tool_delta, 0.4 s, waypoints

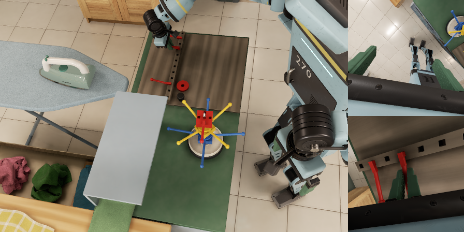R -140 1272 1110, 26 96 13, -24 19 -95, 7. L 200 804 301, 0 100 0, -37 0 93, 110. Base. Camera 1323, -8 87 49, 100 10 0

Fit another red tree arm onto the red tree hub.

R519506463500500499493 L500500500 B500500500
